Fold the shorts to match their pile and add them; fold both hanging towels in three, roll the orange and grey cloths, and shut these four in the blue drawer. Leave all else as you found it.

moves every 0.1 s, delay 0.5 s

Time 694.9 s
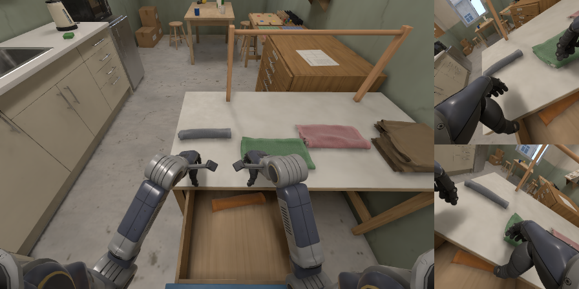C548 R526633338484599504499496600074t515502624i521591625m504591625r487592622l473593608e556634257 L480633337516599505501504400074t515498624i521409625m504409625r488408622l472407608e433632262 E500548

R488498534 L488498534
R489498534 L489498533
R489499532 L490498532
R490499531 L490499530
R492500529 L491500528
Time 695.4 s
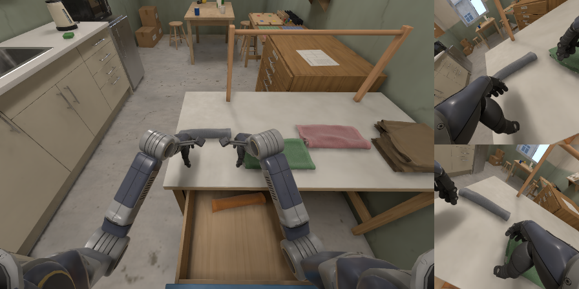C548 R518632357484599504499496600074t515502624i521591625m504591625r487592622l473593608e556628275 L472632357516599504501504400074t515498624i521409625m504409625r488408622l472407608e427625275 E500548

R492501528 L492501526
R493502527 L493503525
R494504526 L494504524
R495506524 L494505522e499488513
R495506523 L495506521
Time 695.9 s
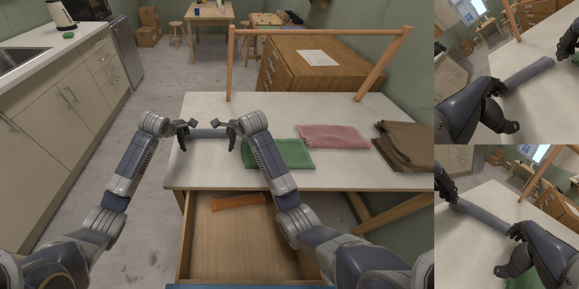C548 R512631375484599504499496600074t515502624i521591625m504591625r487592622l473593608e553619288 L466631375516599504501504400074t515498624i521409625m504409625r488408622l472407608e426617285 E500548

R495506522 L495507520
R496507520 L496507518
R497507518 L497506516
R498505516 L498505514
R499502509 L498502508
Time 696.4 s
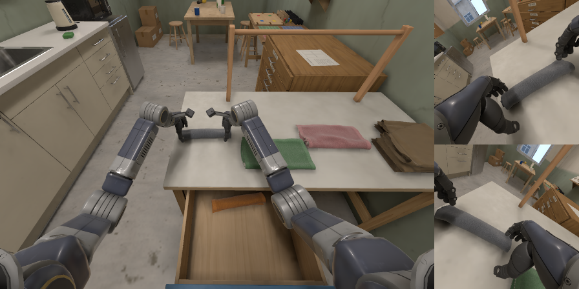C548 R508634390484599504499496600074t515502624i521591625m504591625r487592622l473593608e550611296 L462634389516599504501504400074t515498624i521409625m504409625r488408622l472407608e426611293 E500548

hold
hold
L501499498
hold
hold
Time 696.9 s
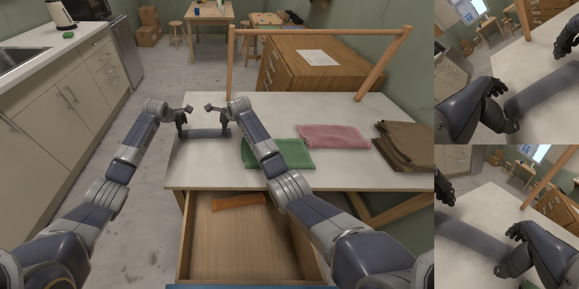C548 R506638401484599504499496600074t515502624i521591625m504591625r487592622l473593608e546604301 L460638398516599504501504400074t515498624i521409625m504409625r488408622l472407608e428607297 E500548

hold
L501499499
hold
hold
hold
R502502501 L502502500
